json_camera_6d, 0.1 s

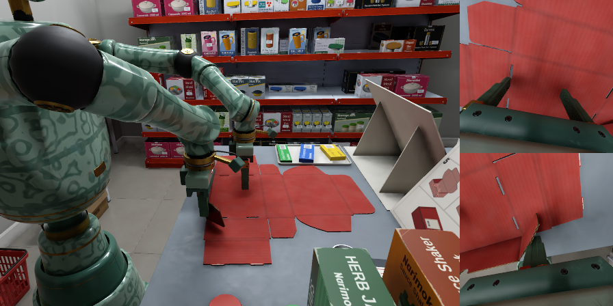R -61 137 660, 3 91 41, -8 41 -91, 0. L 45 72 858, 3 92 40, -2 40 -92, 100. Base. Camera 1301, -3 -91 -41
{"right": {"position": [-0.061, 0.137, 0.660], "rotation": [0.997, 0.007, -0.083, -0.078, 0.408, -0.909], "gripper": 0.000}, "left": {"position": [0.045, 0.072, 0.858], "rotation": [0.999, -0.018, -0.030, -0.020, 0.401, -0.916], "gripper": 0.100}, "base": [0.000, 0.000, 0.000]}

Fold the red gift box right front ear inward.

{"right": {"position": [-0.062, 0.139, 0.658], "rotation": [0.997, 0.007, -0.083, -0.078, 0.408, -0.910], "gripper": 0.000}, "left": {"position": [0.060, 0.071, 0.882], "rotation": [0.999, -0.021, -0.026, -0.015, 0.400, -0.916], "gripper": 0.100}, "base": [0.000, 0.000, 0.000]}
